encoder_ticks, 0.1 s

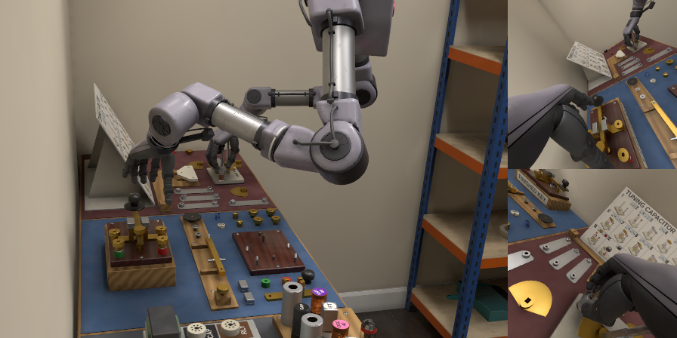R joints -20 19 106 42 -52 -39, 353 -297 63, 4 3 -100, 82 57 5, 23, tips 15 28 124, 22 66 125, 5 66 125, -11 40 66, -27 38 59. L joints -17 37 127 56 -68 -30, 369 289 210, 3 -4 -100, -64 77 -5, 96, tips 15 12 123, 26 -105 124, 5 -106 125, -16 -106 122, -40 -102 103. Torso joints 586. Base. Camera -25 1492 721, 14 -93 -34, -98 -17 5
1825,2268,3255,2527,1455,1608,23,15,28,124,22,66,125,5,66,125,-11,40,66,-27,38,59,1857,2468,3490,2680,1276,1705,96,15,12,123,26,-105,124,5,-106,125,-16,-106,122,-40,-102,103,586,0,0,2048

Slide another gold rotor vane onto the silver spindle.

1821,2274,3271,2524,1448,1621,25,15,26,124,22,68,125,5,68,125,-12,40,65,-27,38,59,1857,2467,3490,2680,1275,1704,96,15,12,123,26,-105,124,5,-106,125,-16,-106,122,-40,-102,103,586,0,0,2048
